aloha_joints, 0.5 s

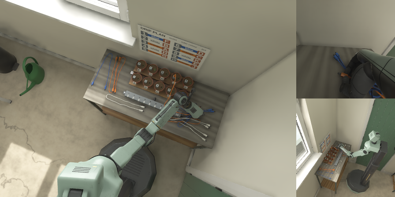R joints 21 29 70 -40 -85 103, 648 -363 -3, 33 -18 -93, -48 -88 0, 0, tips 22 41 128, 25 68 130, 8 53 86, -13 48 76. Torso joints 566. Base. Camera 231 -148 1519, 22 10 -97, 38 -92 0
[0.366, 0.509, 1.227, -0.694, -1.478, 1.806, 0.00, 0.022, 0.041, 0.128, 0.025, 0.068, 0.130, 0.008, 0.053, 0.086, -0.013, 0.048, 0.076, 0.566, 0.000, 0.000, 0.000]

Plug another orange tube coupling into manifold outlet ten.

[0.365, 0.522, 1.329, -0.689, -1.568, 1.733, 0.00, 0.022, 0.044, 0.127, 0.025, 0.063, 0.128, 0.008, 0.053, 0.078, -0.013, 0.049, 0.071, 0.566, 0.000, 0.000, 0.000]
